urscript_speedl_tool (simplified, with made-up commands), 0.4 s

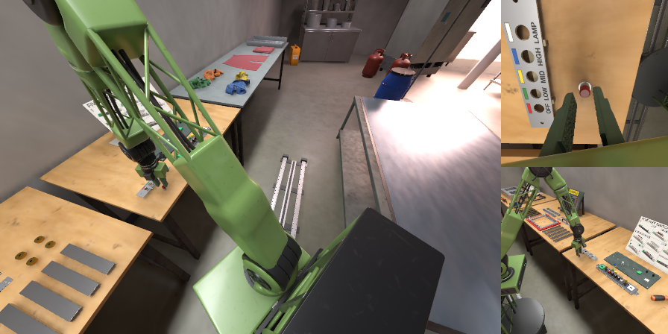R -419 647 475, 0 100 0, 100 0 -4, 26. Base. Camera 676, 0 74 68, 100 0 0

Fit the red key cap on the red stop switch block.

speedl(in_tool([-0.002, 0.003, 0.048, 0.00, 0.00, 0.00]), a=5)
rq_move(192)
set_base([0.000, 0.000, 0.000])
